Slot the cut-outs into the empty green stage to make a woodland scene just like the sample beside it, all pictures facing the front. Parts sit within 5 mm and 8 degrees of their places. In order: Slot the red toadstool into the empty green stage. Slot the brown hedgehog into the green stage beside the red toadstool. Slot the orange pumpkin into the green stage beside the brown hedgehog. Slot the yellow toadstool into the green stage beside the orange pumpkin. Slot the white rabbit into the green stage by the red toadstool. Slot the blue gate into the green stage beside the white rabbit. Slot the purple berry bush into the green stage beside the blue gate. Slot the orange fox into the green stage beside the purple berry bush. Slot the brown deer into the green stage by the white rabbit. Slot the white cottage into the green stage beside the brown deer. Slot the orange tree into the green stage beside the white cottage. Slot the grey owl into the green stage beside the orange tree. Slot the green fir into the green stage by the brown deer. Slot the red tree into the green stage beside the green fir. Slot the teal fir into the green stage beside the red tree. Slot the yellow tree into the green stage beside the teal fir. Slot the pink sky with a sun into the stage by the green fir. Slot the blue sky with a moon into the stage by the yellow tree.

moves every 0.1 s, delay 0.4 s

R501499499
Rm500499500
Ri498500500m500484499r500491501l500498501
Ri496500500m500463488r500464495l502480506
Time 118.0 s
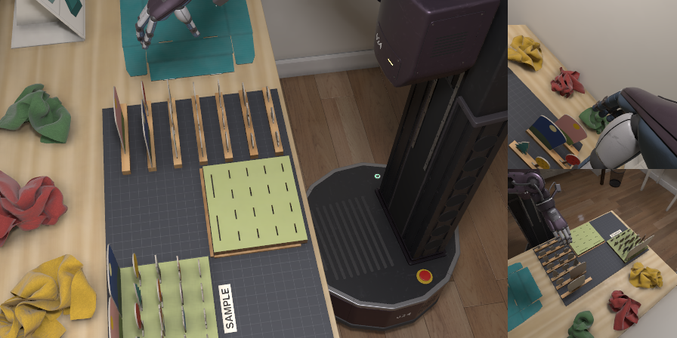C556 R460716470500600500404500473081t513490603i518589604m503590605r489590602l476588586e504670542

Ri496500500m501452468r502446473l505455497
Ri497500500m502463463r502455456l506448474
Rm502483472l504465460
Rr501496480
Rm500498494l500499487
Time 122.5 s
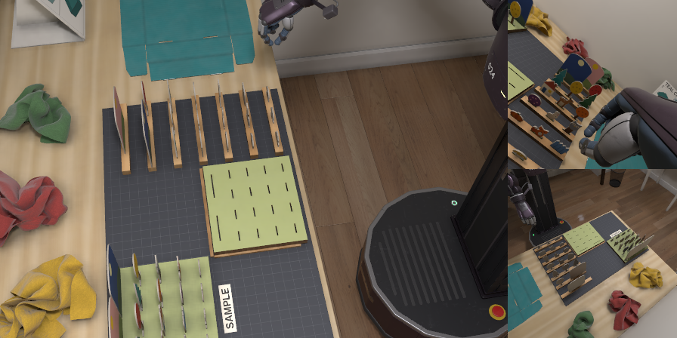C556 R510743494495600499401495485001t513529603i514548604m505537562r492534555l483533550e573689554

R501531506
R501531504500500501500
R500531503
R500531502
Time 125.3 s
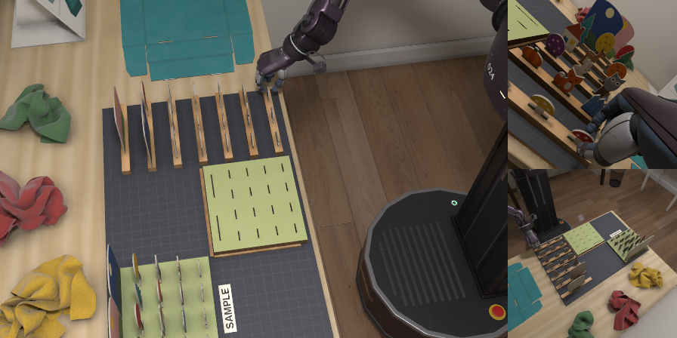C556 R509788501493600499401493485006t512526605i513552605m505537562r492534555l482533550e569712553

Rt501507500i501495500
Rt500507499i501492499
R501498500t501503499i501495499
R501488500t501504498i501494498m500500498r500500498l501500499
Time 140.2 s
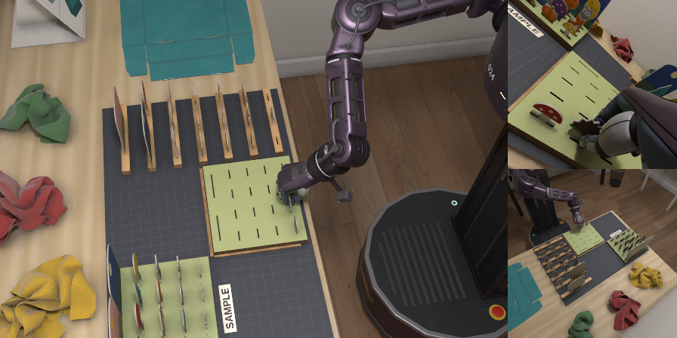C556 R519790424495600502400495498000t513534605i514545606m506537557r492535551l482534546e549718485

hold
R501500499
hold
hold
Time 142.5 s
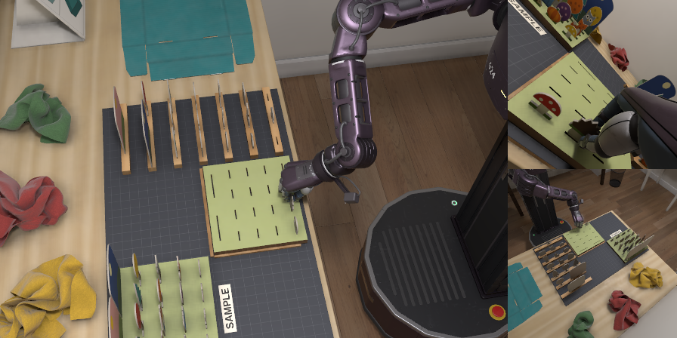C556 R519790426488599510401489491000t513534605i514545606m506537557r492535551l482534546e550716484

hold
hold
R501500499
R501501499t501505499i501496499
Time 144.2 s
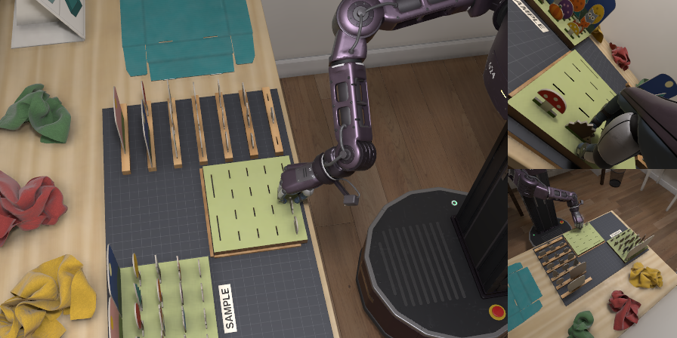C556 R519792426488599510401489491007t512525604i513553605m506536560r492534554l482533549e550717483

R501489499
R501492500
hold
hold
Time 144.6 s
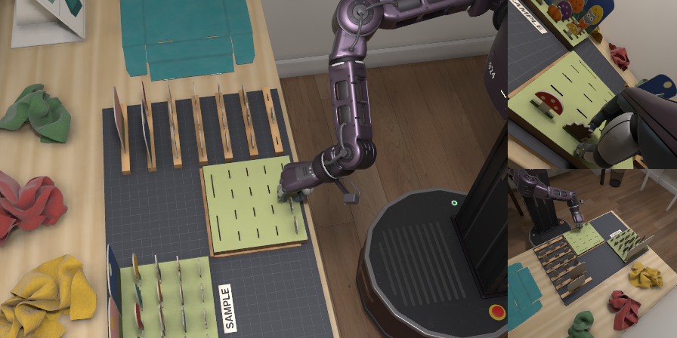C556 R519790426488599510401489491007t512525604i513553605m506536562r492534555l482533550e550716484

hold
R501490500499499499500e498490503
R500482501498498499500
R497478508497498499500
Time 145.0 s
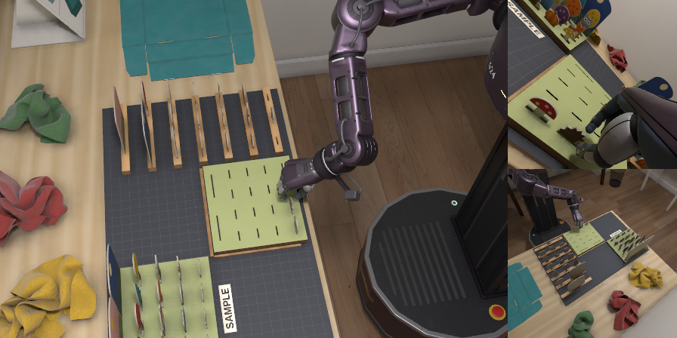C556 R519787426488599510401488491007t512525604i513553605m505537562r492533556l482533550e550715484

R493481516497498498500
R487488528497497498500
R482494538497497498500e497491542
R478497545497498499500e500491547
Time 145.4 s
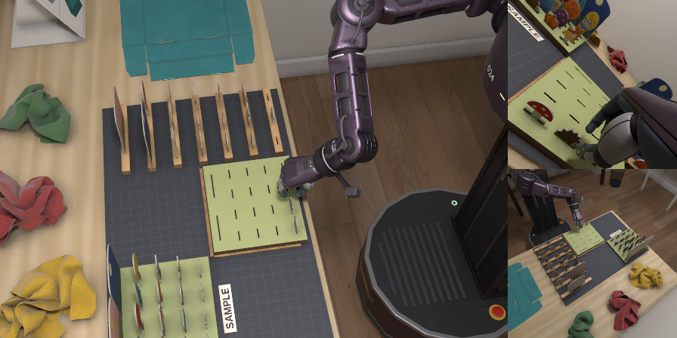C556 R519784426488599509401489490007t512525604i513553605m505537562r492533556l482533550e549712485

R477498548497498499500e503492548
R477500548497498499500e506497548
R476498548497498499500e508497546
R478500545e508498537
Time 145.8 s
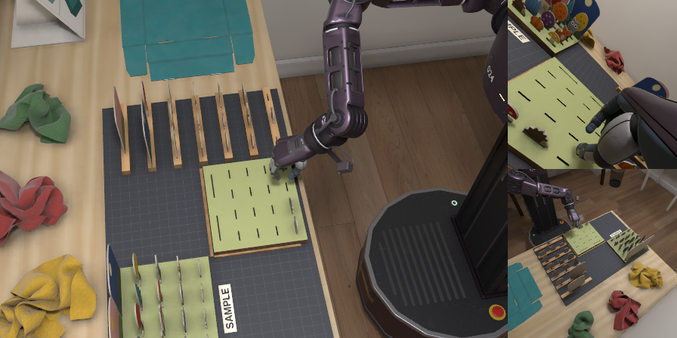C556 R515779435490599504401491487007t512525604i513553605m505537562r492533556l482533550e548707498

R481503539
R487510527
R492513516
R497510507
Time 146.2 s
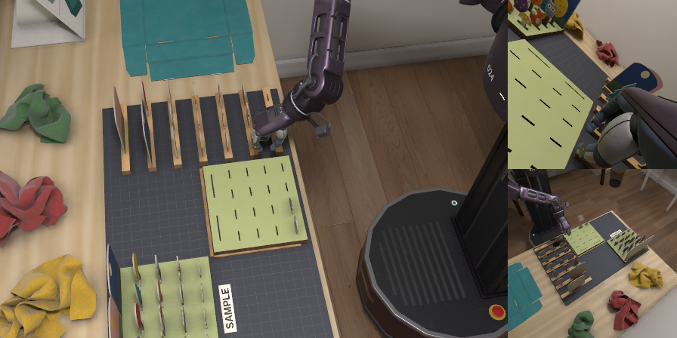C556 R505779454492600499401492485007t512525604i513553605m505537562r492533556l482533550e549706516

hold
R501500500500500500500
hold
hold
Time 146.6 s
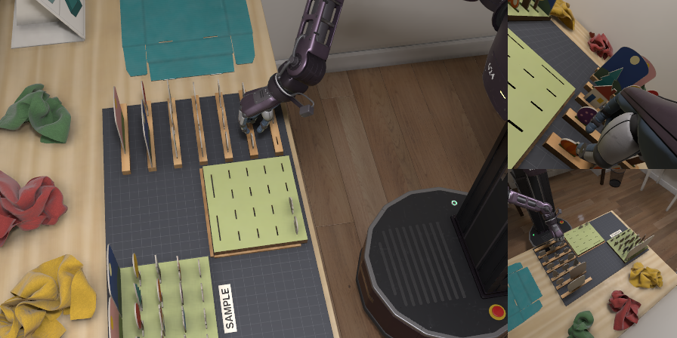C556 R499782466492600499401492485007t512525604i513553605m505537562r492533556l482533550e551707524

hold
R501507499
R501514499
R501517499
R501514499
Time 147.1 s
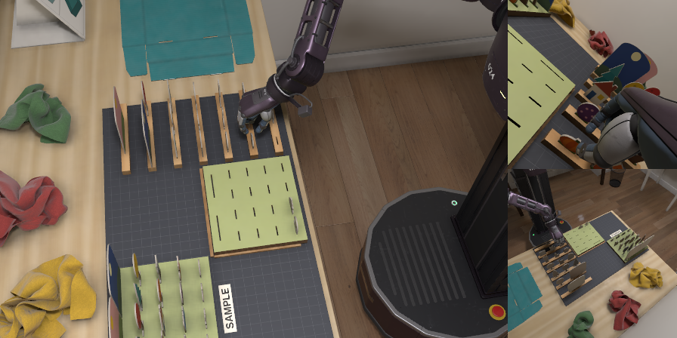C556 R499783467492600499401492485007t512525604i513553605m505537562r492533556l482533550e552708524

R501509500
hold
hold
R501499499t500505500i500495500
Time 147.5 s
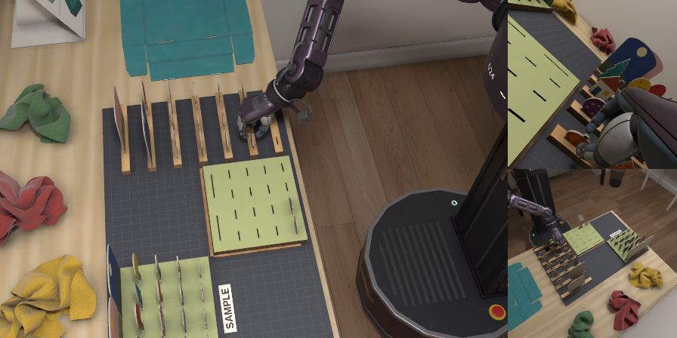C556 R499788467493600499401493485007t512525604i513553605m505537562r492533556l482533550e551711524

hold
Rt500505500i500495500
Rt500505500i500495500
Rt500505500i501495500
Rt500505500i501494500
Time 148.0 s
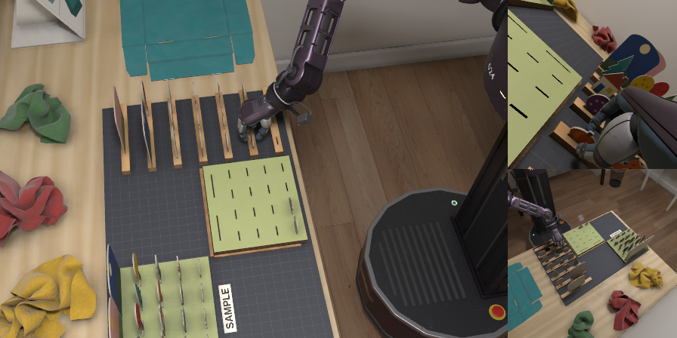C556 R499790467492600499401492485006t512526605i513552605m505537562r492533556l482533550e551713523

R501498499t500505500
R501491499t501504498i501495498m500500499r500500499
R501482499t501505498m501500497r500500498l501500498e500486502
R503477497500501500500r500500497
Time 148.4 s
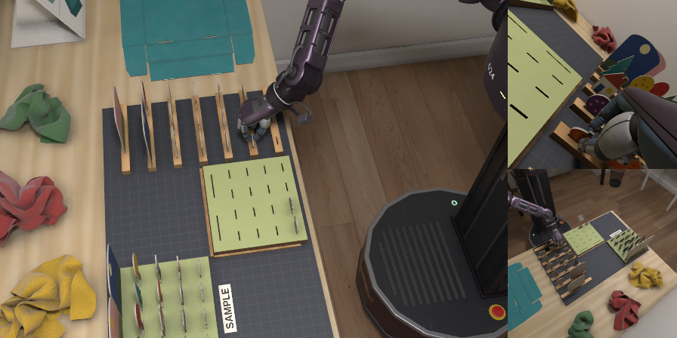C556 R499790467492600499401492485000t513532605i513546606m505537562r492533556l482533550e551713523

R505476493500503500500i500498499m500500497
R511481483500504500500i500499499m500500498l500501498
R517487472500505500500m500500498r499501498
R523492461501504500500e493495472
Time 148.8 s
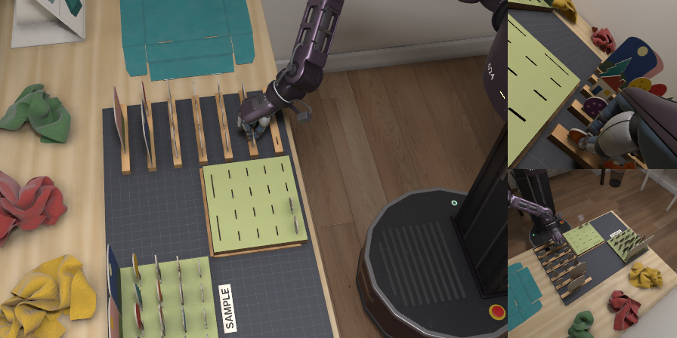C556 R499787467492600499401492485000t513532605i514543605m505537561r492533555l482533549e551711524

R527495456501504500500e492498464
R528496455500504500500e493500461
R527498457500504500500e495503463
R523502464500503500500e497506467
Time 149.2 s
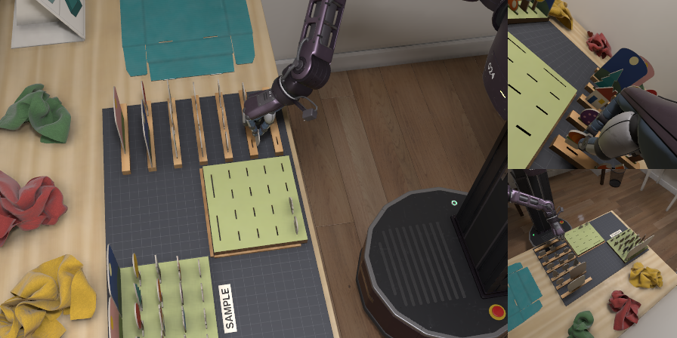C556 R502779461492600499401492489000t513532605i514543605m505537558r492534552l482533547e551706521

R519506470e498508473
R512511482e499509482
R506514491
R502511498
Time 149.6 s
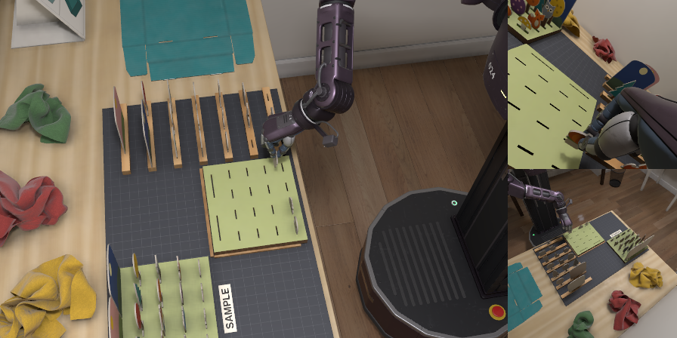C556 R512778445492600500400492495000t513532605i514543605m505537558r491534551l482534546e548706507

hold
hold
hold
hold
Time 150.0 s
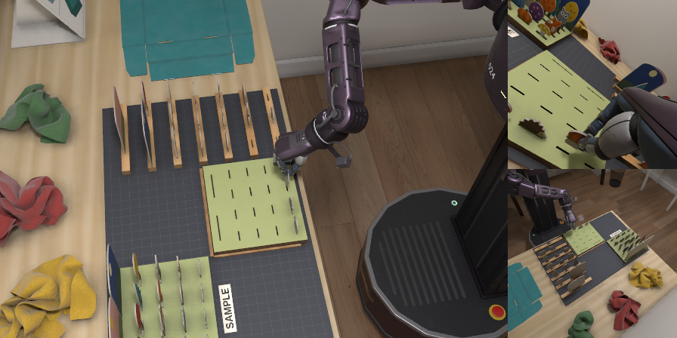C556 R517782437493600500400493496000t513532605i514543605m505537558r491534551l482534546e548709499

R500502499500499496500
R500504500500498492500
R500504500499498493500
R500504500
R501504500
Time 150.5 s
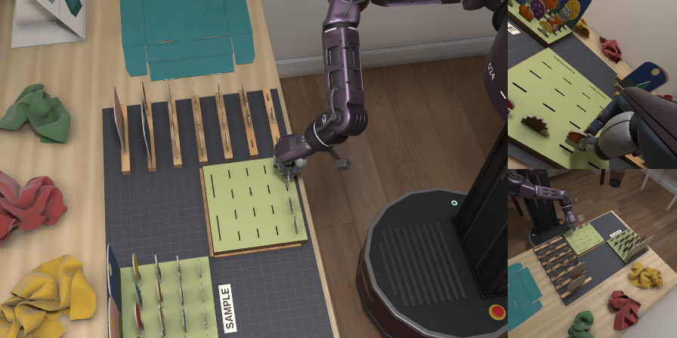C556 R517783437493600500400493496000t513532605i514543605m505537558r491534551l482534546e548710499

R501505499
R501505499
R501505499
hold
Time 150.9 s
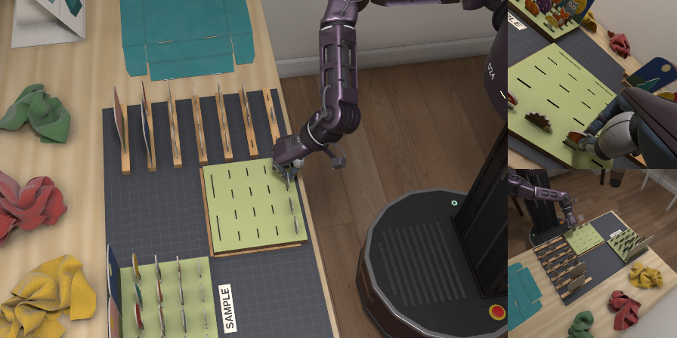C556 R517785437500600499400500494000t513532605i514543605m505537558r491534551l482534546e548711500

hold
hold
R501504500
R501507500t501505499i500499500
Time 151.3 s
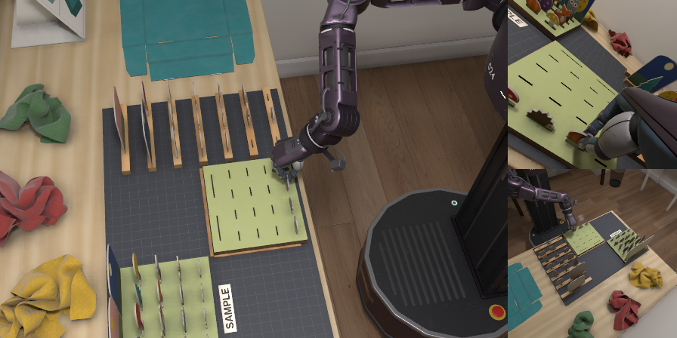C556 R517787437500600499400500494000t513532605i514543605m505537558r491534551l482534546e548712500

R501507499t500502500i500499500
Rt500499500i500501500
Rt500496500i500502501
Rt500494500i499505501
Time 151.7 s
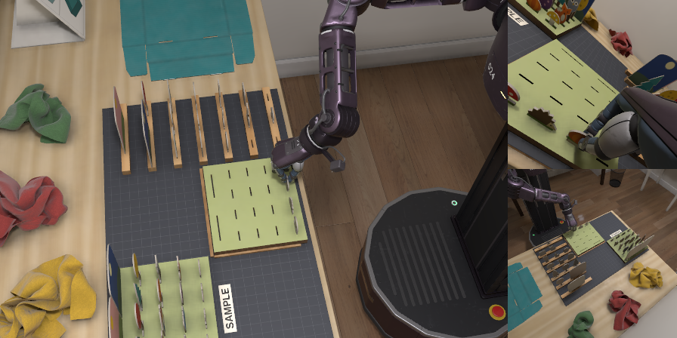C556 R517788437500600499400500494000t513532605i514543605m505537558r491534551l482534546e548713500

Rt500491499i498513500m500500502r500500502l500500501
R501499500t500496499i499509499m500500503r500499502
Rt500499499i499505499m500500504r500500503
Rl500500501
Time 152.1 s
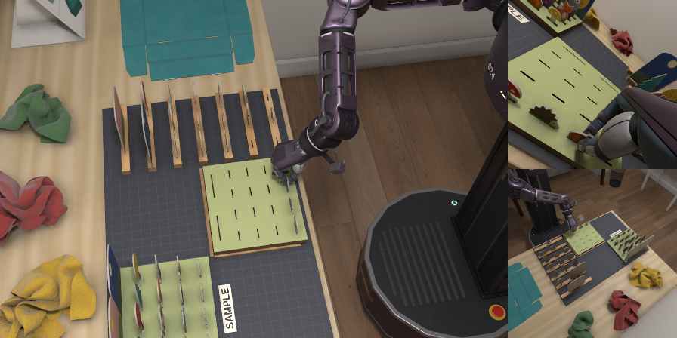C556 R517789437500600499400500494000t512529605i514544606m505537558r491534551l482534546e548714499

Rr500500502l500500501
Rt500501500l500500501
Rm500500501l500500501
R501497499
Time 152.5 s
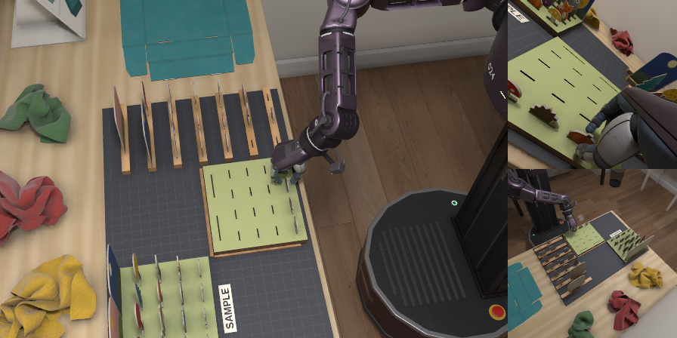C556 R517789437500600499400500494008t512524604i513553605m506537561r491534554l482534547e548714500

R501489499
R501480501e499483502
R500476506501498501500l501500501e500480509
R499478515501497502500e500483518
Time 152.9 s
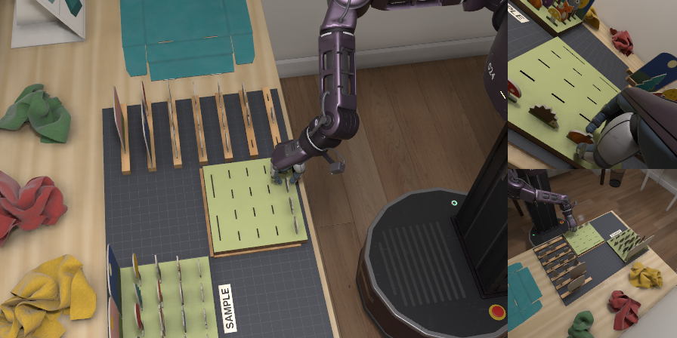C556 R517789437500600499400500494007t512525604i513553605m506537562r491534555l481534549e548714500

R498485529500497503500e503487532
R496491543500497503500l500499501e505490542
R495497552500496503500e509494551
R493496557500496503500e513494554
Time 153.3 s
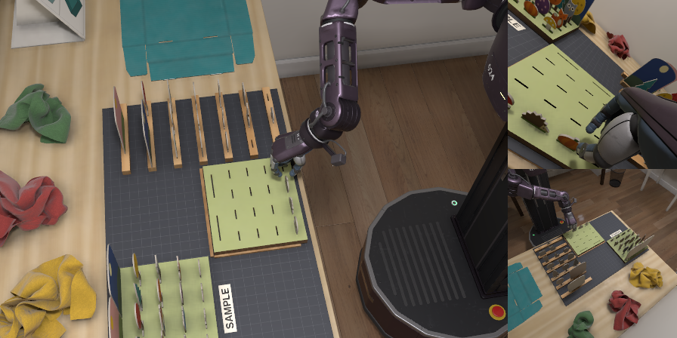C556 R517782439499600500400499493007t512526604i513553605m506537562r491534555l482534549e548709501

R494500558500497502500e517496554
R494499558500497502500e520497551
R494501554e522499548
R495503547e522509541
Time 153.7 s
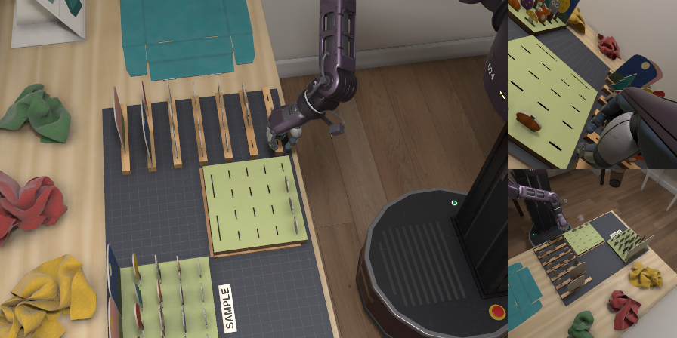C556 R514779455495600499401495488007t512526604i513553605m506537562r491534555l482533550e549705516

R496509535
R498513522
R499510510
R500505503501500501500
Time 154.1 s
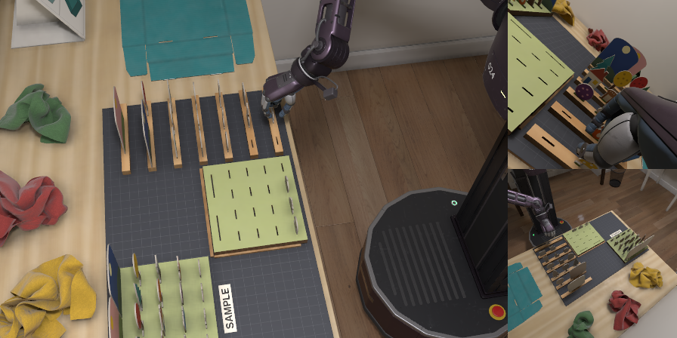C556 R512779477493600499401493484007t512526604i513553605m506537562r491534555l482533550e557704536

hold
hold
hold
R501506499
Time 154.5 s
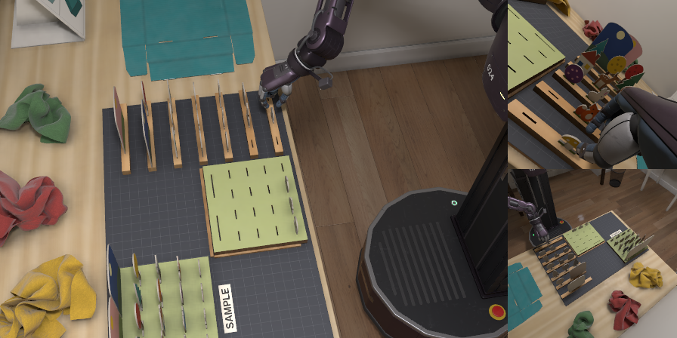C556 R510783485493600499401493484007t512526604i513553605m506537562r491534555l482533550e561708544

R501513499
R501516499
R501513499
R501507499
hold
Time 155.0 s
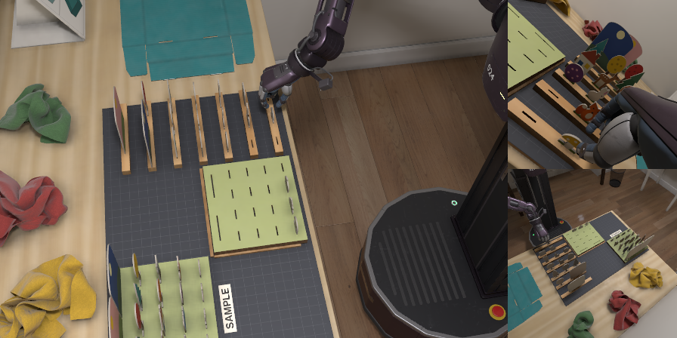C556 R510784485492600499402492484007t512526604i513553605m506537562r491534555l482533550e561709544

hold
Rt500504500i501495500
hold
Rt500504500i501494500
